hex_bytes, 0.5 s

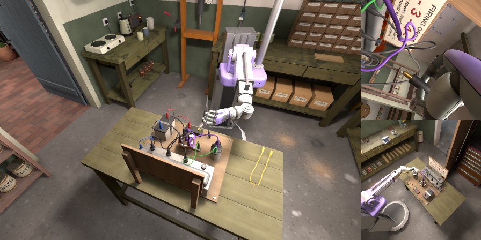R 98 618 616, -90 11 41, -43 -21 -88, 0, tips 18 35 104, 18 60 105, 7 33 70, -8 29 64, -17 31 57. Base. Camera 1762, -2 72 69, 100 2 0

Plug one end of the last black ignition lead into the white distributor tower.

A9577CB197BC76C5F2FFF800800800800800800800800800800800800800800800800800800
